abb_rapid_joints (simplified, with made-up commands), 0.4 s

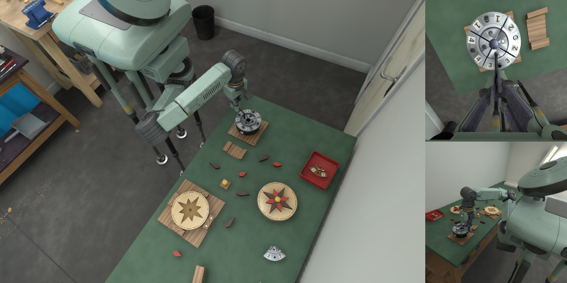R joints 71 110 -55 134 -51 99 89, 496 24 123, 1 0 -100, -28 -96 0, 3. Torso joints 571. Base. Camera 838 -528 996, -34 35 -87, 84 54 -11
MoveAbsJ [71.0,110.2,-54.9,133.7,-51.3,98.6,88.5], v10, fine, tool0;
g_MoveTo 3.5;
Set_torso [570.8];
Set_base [0.0,0.0,0.0];

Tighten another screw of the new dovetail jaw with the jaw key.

MoveAbsJ [70.4,109.2,-52.7,132.1,-50.4,101.7,82.7], v40, fine, tool0;
g_MoveTo 0.5;
Set_base [0.0,-0.1,0.0];
